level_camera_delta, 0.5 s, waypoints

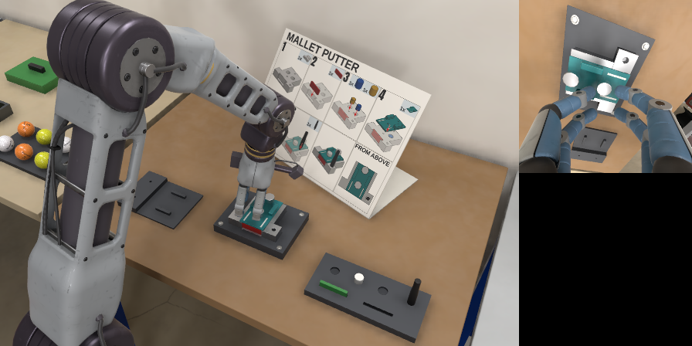R -28 769 755, -14 99 3, -17 0 -99, 26, tips 18 -21 147, 18 21 146, -18 21 147, -18 -21 146. Base. Camera 842, -1 67 74, 100 1 0

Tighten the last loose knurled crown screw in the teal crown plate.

R506498485499392503501t500500500i500500500m500500500r500501500 B500500500
